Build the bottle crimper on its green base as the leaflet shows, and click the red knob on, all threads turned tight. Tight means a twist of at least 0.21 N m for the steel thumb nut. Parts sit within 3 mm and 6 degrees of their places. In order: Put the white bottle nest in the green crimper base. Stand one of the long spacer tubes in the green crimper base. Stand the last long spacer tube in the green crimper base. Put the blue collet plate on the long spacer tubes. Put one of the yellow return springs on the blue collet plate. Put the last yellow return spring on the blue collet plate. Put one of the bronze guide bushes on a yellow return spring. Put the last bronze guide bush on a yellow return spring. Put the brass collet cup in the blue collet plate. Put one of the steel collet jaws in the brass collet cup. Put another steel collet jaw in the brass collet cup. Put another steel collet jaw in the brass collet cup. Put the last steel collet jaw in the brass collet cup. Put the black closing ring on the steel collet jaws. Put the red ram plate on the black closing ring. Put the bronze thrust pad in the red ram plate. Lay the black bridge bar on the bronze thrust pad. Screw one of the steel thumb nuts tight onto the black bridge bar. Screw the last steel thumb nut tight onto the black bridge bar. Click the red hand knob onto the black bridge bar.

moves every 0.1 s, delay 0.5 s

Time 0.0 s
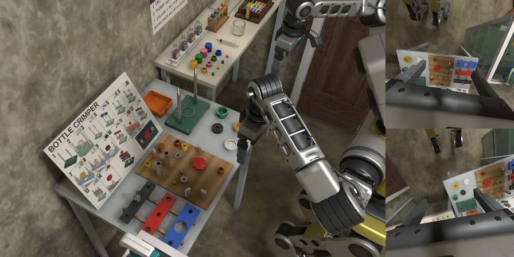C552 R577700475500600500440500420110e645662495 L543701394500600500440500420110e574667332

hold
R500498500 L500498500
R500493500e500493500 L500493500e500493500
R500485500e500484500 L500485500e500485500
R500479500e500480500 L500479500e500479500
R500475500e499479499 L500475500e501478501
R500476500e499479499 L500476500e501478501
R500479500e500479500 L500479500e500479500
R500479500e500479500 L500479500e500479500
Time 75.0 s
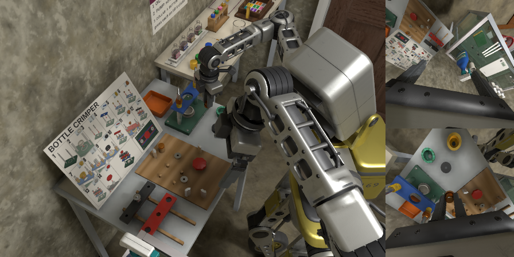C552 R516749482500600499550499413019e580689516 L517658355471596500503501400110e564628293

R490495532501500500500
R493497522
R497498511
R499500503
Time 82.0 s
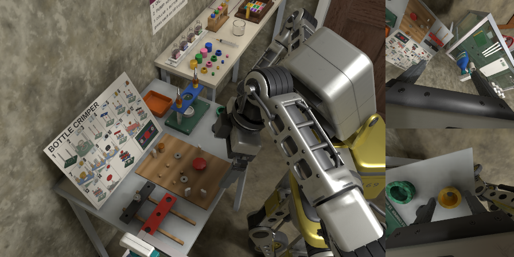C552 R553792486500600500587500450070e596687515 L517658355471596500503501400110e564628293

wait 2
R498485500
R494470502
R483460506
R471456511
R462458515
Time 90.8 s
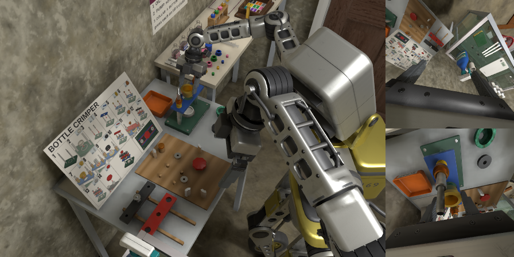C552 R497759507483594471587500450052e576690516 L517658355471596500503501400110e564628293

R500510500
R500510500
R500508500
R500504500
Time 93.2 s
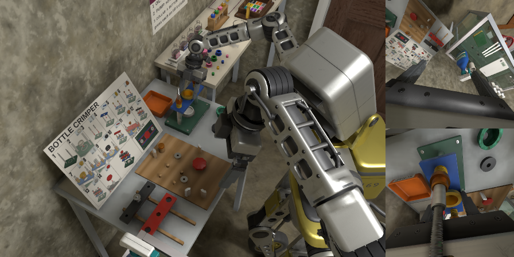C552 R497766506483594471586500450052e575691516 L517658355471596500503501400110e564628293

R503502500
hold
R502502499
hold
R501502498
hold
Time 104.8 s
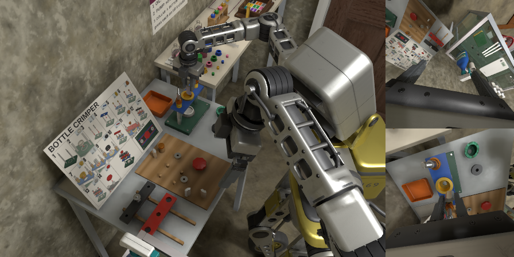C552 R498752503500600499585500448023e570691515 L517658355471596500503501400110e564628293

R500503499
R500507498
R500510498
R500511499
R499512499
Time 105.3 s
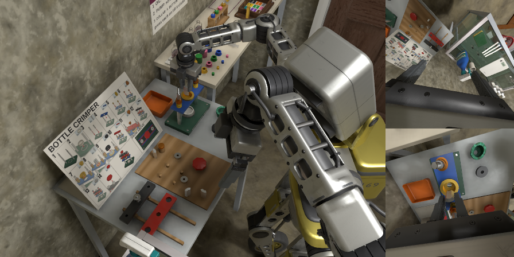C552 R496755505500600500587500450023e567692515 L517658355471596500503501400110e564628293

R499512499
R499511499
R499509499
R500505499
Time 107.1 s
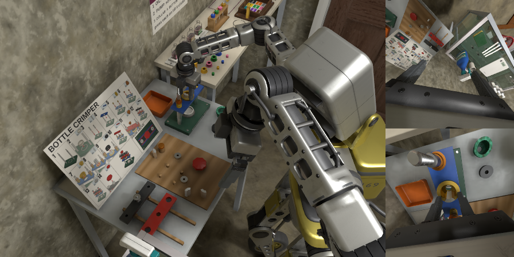C552 R496765504500600500586500450038e566694514 L517658355471596500503501400110e564628293

R474498457500512500500
R473507455500514500500
R474514454500515500500
R474519455500515500500
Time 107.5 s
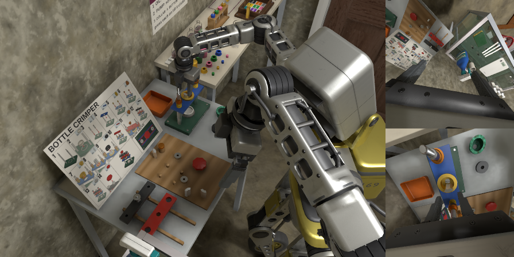C552 R494755500500600500584500446038e564692514 L517658355471596500503501400110e564628293

R475522457500515500500e465510475
R475524458500514501500e467510473
R478525462500512501500e472512473
R483526470500510500500
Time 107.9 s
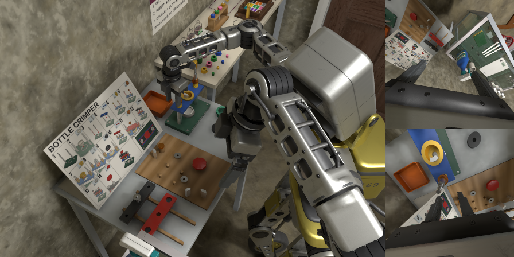C552 R483753481500600500573500432038e550694508 L517658355471596500503501400110e564628293

R487524479499507500500
R493520488499504501500
R497513495500502501500
R499506499
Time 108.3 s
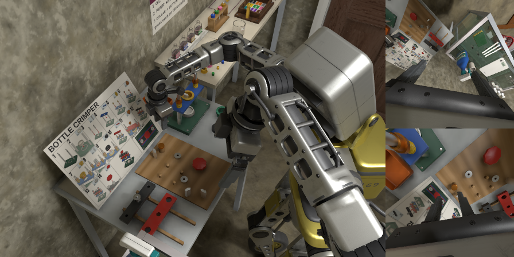C552 R472763462500600501556501417038e534699497 L517658355471596500503501400110e564628293

hold
hold
hold
R501509500
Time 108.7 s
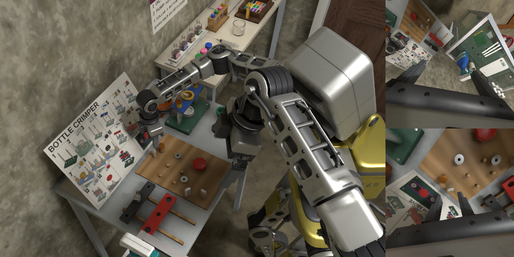C552 R466773452500600500546500411038e527705489 L517658355471596500503501400110e564627293

R501519500
R500524500500499500500
R499524500
R500521500
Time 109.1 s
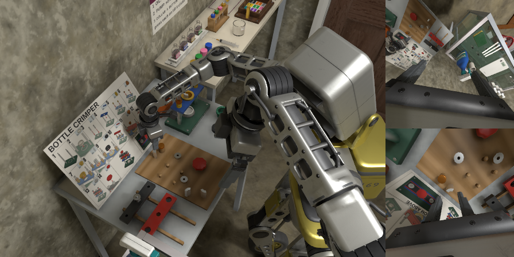C552 R466775452500600500546500411038e527705488 L517658355471596500503501400110e564628293

R500515500
R500508500
hold
hold
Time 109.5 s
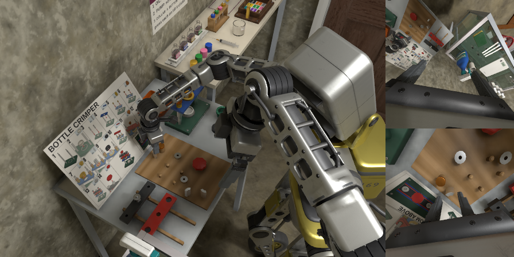C552 R466781452500600500546500411038e526708487 L517658355471596500503501400110e564628293

hold
R500500500500500500474
hold
hold
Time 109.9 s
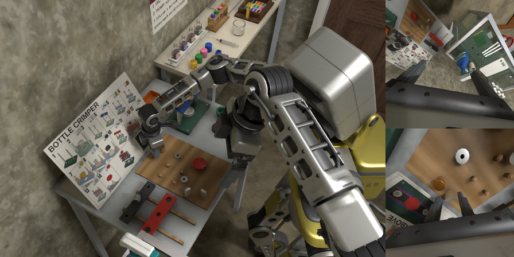C552 R466788452500600500546500411038e526712485 L517658355471596500503501400110e564628293

hold
hold
hold
R501486501500499500500
R503471502500497500500e501484510
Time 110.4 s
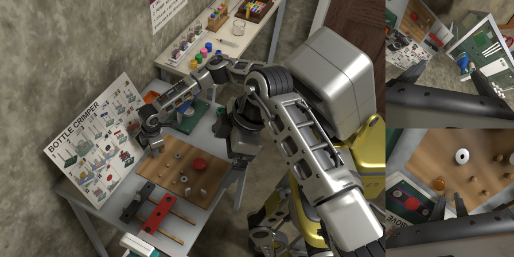C552 R466788452499600500546500411023e526712485 L517658355471596500503501400110e564628293

R507458506500495500500
R514454511500493499500
R521456518499492499500
R529463524500491500500
R536472529500489500500
R540479533500488499500
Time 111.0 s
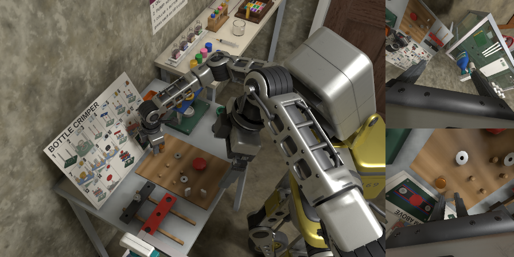C552 R466782452499600500548501412023e527708487 L517658355471596500503501400110e564628293

R541483536500488499500
R540486539500488499500
R536488543500488499500
R529487547500488500500
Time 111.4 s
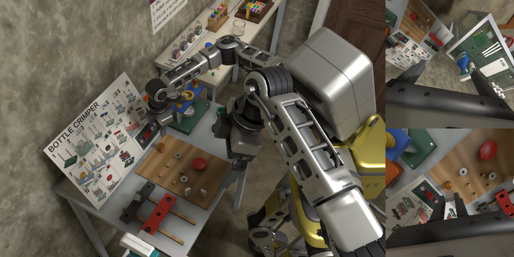C552 R475764460499600500558501419023e536700499 L517658355471596500503501400110e564628293

R516488549500489500500
R504491549500491499500
R496498546501493500500
R494505538501494500500
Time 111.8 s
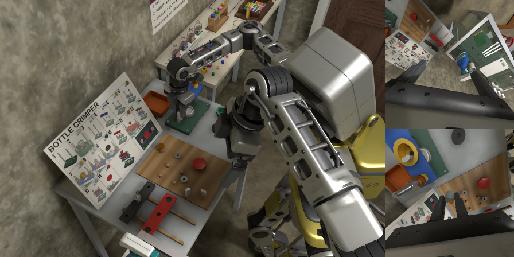C552 R493755475500600500572500431023e556694511 L517658355471596500503501400110e564628293

R495511525501496500500
R497514512500497500500
R499510504
hold
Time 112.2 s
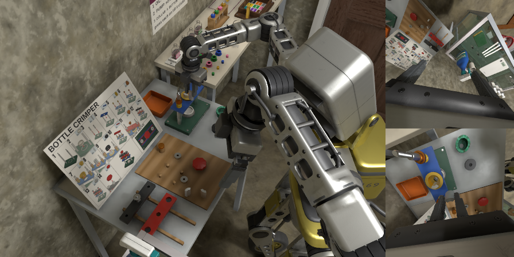C552 R501750496500600499583500444023e570690515 L517658355471596500503501400110e564628293

R500500500
hold
R500501500
R499503500
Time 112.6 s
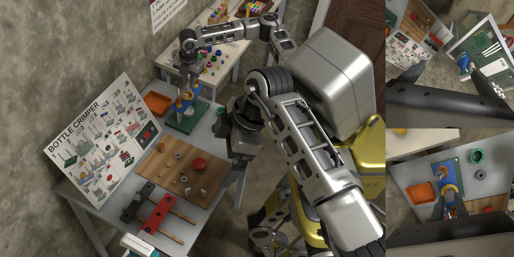C552 R499755508500600500586500450023e570691515 L517658355471596500503501400110e564628293

R499506500
R500509500
R500511500
R500512501
R501512501
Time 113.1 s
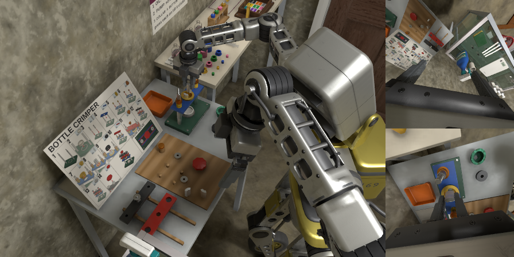C552 R499756508500600500587500450023e570691515 L517658355471596500503501400110e564628293

R501511501
R500509501
R500505500
hold
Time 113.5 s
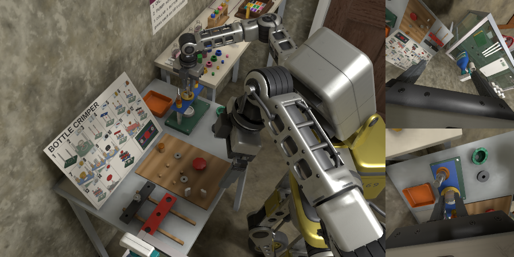C552 R499759509500600500587500450023e569692515 L517658355471596500503501400110e564628293

hold
hold
R500501500500500500510
R500501500500500500509
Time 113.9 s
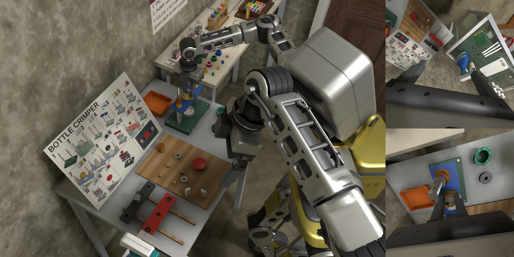C552 R499764509500600500587500450023e569693515 L517658355471596500503501400110e564628293

hold
hold
R500494500
R500484499
R504480491500501500500
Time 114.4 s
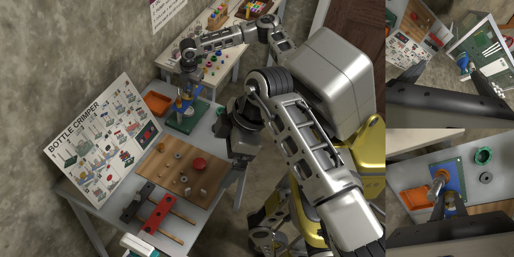C552 R499764509500600500587500450024e569692515 L517658355471596500503501400110e564628293

R509485478500503500500
R513493464500505500500
R518500452500507500500
R518505445500508500500
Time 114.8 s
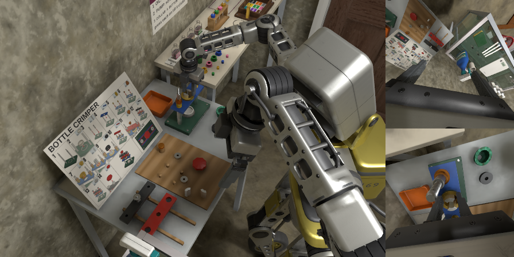C552 R499764509500600500587500450032e569692515 L517658355471596500503501400110e564628293

R514508443500509499500
R508510441499510499500e475507496
R502511440499511500500e465508491
R497510441500512500500
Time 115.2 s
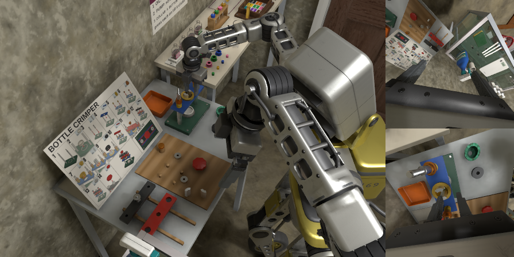C552 R502757500499600500584501446032e572691516 L517658355471596500503501400110e564628293

R495511441500512500500
R492512441499511500500
R490511441499511500500
R489511442500511500500
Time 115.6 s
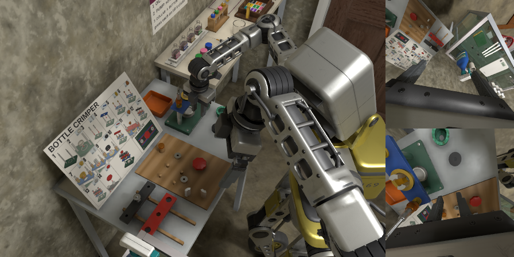C552 R508760478500600501578500437032e567693515 L517658355471596500503501400110e564628293

R488511442500510500500
R488510445499508500500e462513459
R489509451499507500500
R490508461499505501500
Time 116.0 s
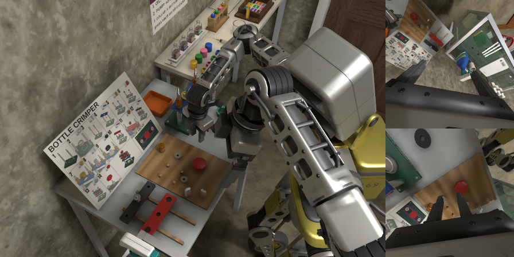C552 R506766448500600500564501423032e547699507 L517658355471596500503501400110e564628293

R493506471499503501500
R496503483500502500500
R498501493
hold
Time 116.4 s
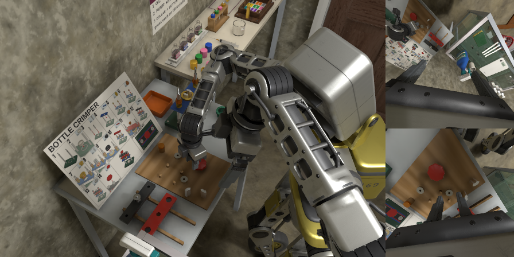C552 R501770423500600501552500415032e528707489 L517658355471596500503501400110e564628293

hold
hold
hold
R500510501500500500494
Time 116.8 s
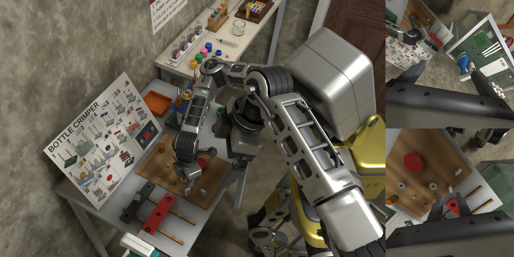C552 R498773410500600500547500412032e521710478 L517658355471596500503501400110e564628293

R500519501
R501524500
R501525500
R500521500
R500515500
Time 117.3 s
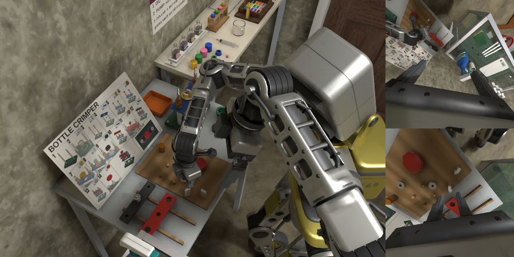C552 R498773409500600500547500412028e521710477 L517658355471596500503501400110e564628293

R500507500
R500502500
hold
hold
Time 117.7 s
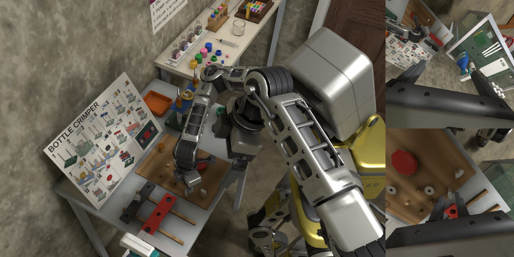C552 R498783410500600500547500412026e522715476 L517658355471596500503501400110e564628293

R500500500500500500474
hold
hold
hold
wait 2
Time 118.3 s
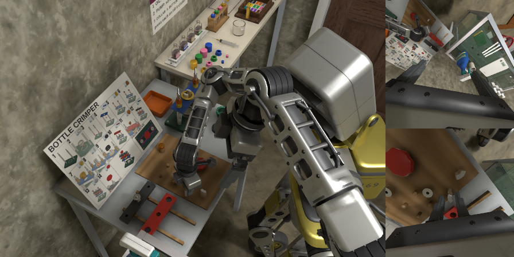C552 R498787410500600500547500412026e523717476 L517658355471596500503501400110e564628293

R501489504499499500500
R502478510499498500500
R505470524500496500500e508480525
R507466537500495500500e515474535
R509465546500493500500
R510466549501492499500
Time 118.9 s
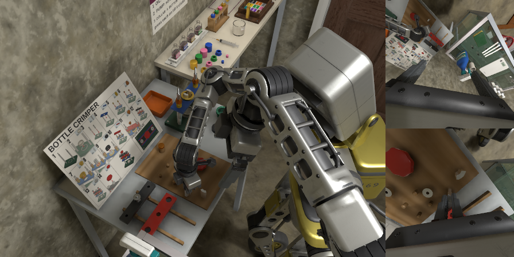C552 R498787410500600500547500412010e522717476 L517658355471596500503501400110e564628293

R510467550501491499500
R510468551500490500500
R508471553500490500500
R505475555501490500500
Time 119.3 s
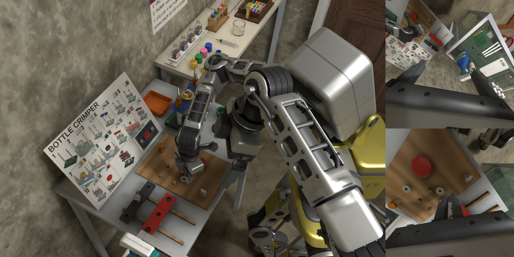C552 R500775420499600499552500414010e526709487 L517658355471596500503501400110e564628293

R501479556501489500500
R497483557500489500500
R494488558500490499500
R490492559501490500500
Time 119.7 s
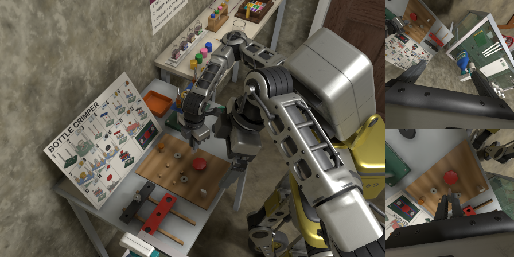C552 R504760442499600499563500422010e542699504 L517658355471596500503501400110e564628293

R486497559501490500500
R484501558501491500500
R484504552501493500500
R484506544500495501500
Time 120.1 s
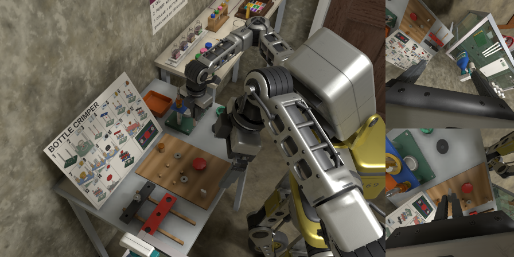C552 R505750466499600499575500433010e561692513 L517658355471596500503501400110e564628293

R487506532500496501500
R491505522501497500500
R494503511
hold
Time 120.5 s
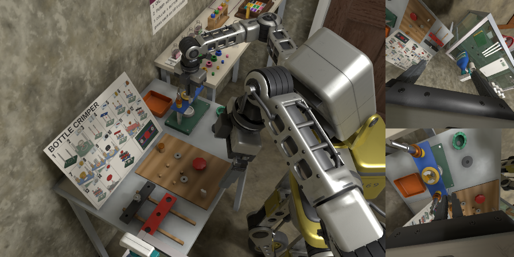C552 R500748492500600499583499445010e568691515 L517658355471596500503501400110e564628293

hold
hold
R500503500
R499506500
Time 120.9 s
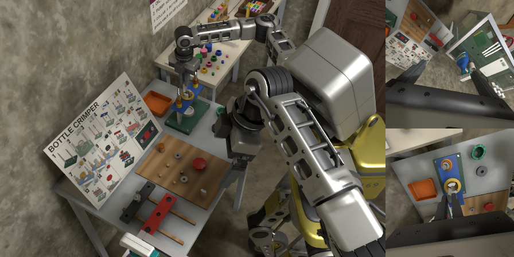C552 R495751508500600499586500450010e566692514 L517658355471596500503501400110e564628293

R500507499
R502507498
R503506498
R503504499
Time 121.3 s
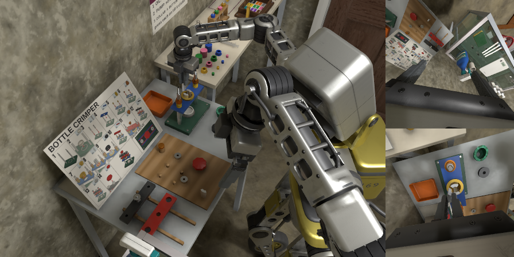C552 R494751509500600500587500450010e566692514 L517658355471596500503501400110e564628293

R502504499
R501506499
R500508500
R500511500e498497501
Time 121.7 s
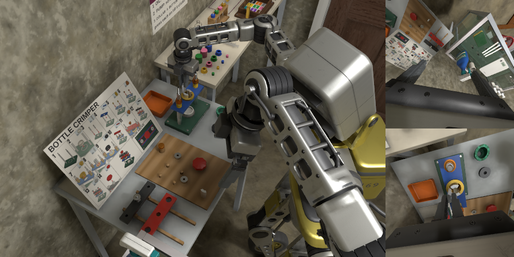C552 R494754508500600500587500450010e566692514 L517658355471596500503501400110e564628293

R500512500e498499499
R499509500e498501500
R500506500
hold
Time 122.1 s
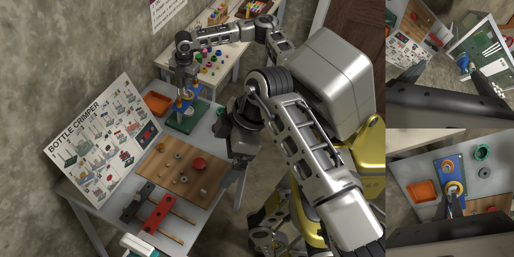C552 R495756508500600500587500450010e566692514 L517658355471596500503501400110e564628293

R500500500
hold
R500500500500500500516
hold
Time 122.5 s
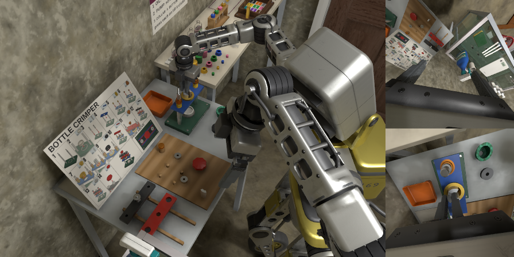C552 R495761508500600500587500450010e565692514 L517658355471596500503501400110e564628293

hold
hold
R500499500
R501492498500501500500
R504485493500503500500
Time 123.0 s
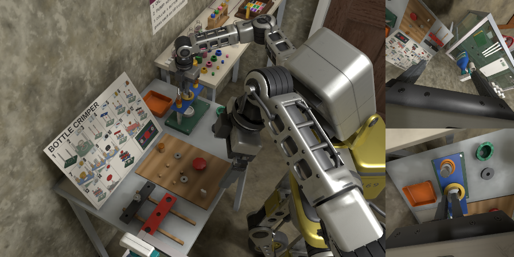C552 R495761508500600500587500450014e565692514 L517658355471596500503501400110e564628293

R511486479500508500500
R518493465500514500500
R523500455500519500500
R525505450500523500500
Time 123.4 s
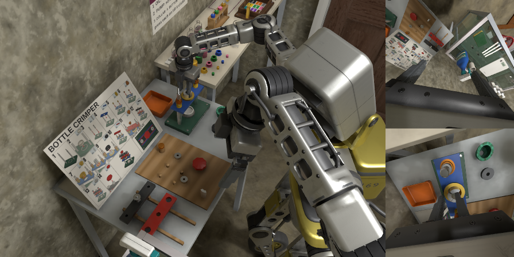C552 R495761508500600500587500450026e565692514 L517658355471596500503501400110e564628293

R523508446499527500500
R518510444499529500500
R513510443499530499500
R510511442499531499500
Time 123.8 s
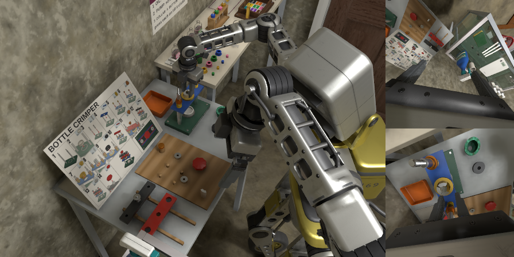C552 R498756501500600500582500442026e569691515 L517658355471596500503501400110e564628293

R506511442500532500500e461513487
R504512442500533500500e456515482
R503512442499532500500e454516476
R502512442499530500500
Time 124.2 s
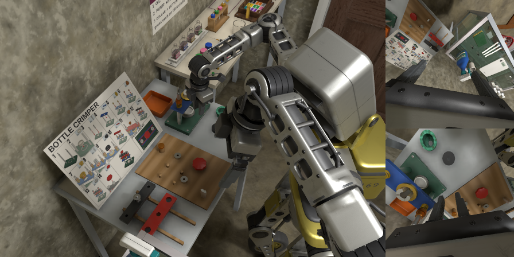C552 R509759476499600500551501414026e569692515 L517658355471596500503501400110e564628293

R500511442499528500500
R499511443499526500500
R499511448500522500500
R499510455500517500500
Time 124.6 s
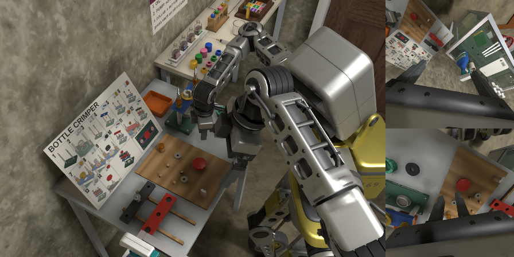C552 R512764450500600501506501400026e552698509 L517658355471596500503501400110e564627293

R499507466499512500500
R499505477499507500500
R499503489499503500500
R500500497
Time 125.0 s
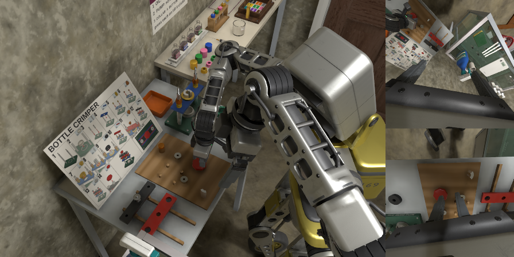C552 R513769427500600500469500405026e532707493 L517658355471596500503501400110e564628293

hold
R500500500
R500502500
R500510500
